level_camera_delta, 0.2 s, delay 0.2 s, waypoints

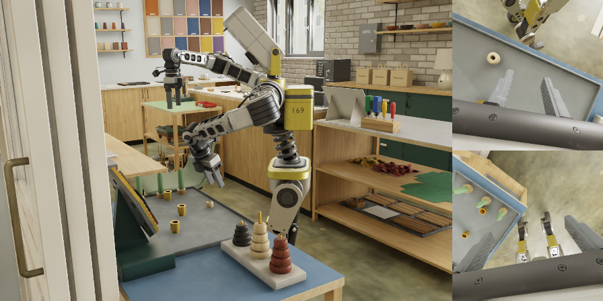R -230 235 1892, 0 100 0, 19 0 98, 110. L -49 467 1494, 32 91 28, 66 0 -76, 44. Base. Camera 1417, -1 23 97, 100 3 0

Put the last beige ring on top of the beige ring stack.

R500500500 L473541575500512500500 B500500500
